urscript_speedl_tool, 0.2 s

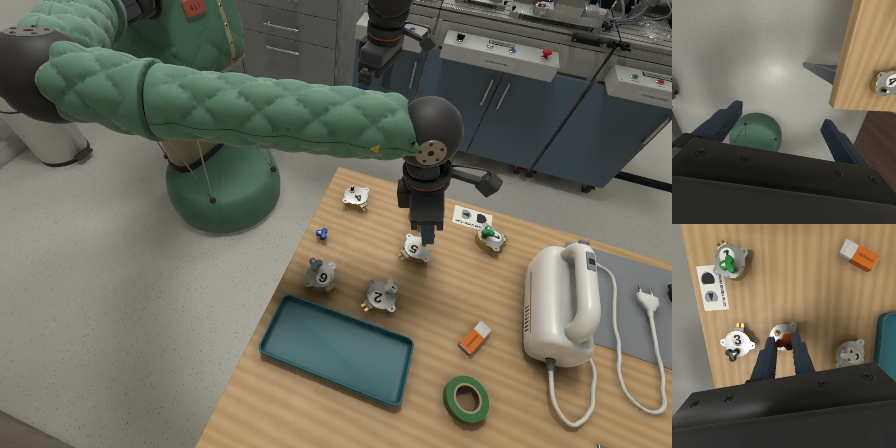R 185 477 340, 26 96 -6, -19 -1 -98, 21. L 109 436 680, 0 100 0, -50 0 -86, 110. Camera 560, 4 81 59, 100 -5 0

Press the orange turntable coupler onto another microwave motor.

speedl(in_tool([-0.112, -0.095, -0.029, 0.40, -0.01, -1.48]), a=5) # right
rq_move(255) # right
speedl(in_tool([0.002, 0.002, 0.002, 0.00, 0.00, 0.00]), a=5) # left
rq_move(0) # left
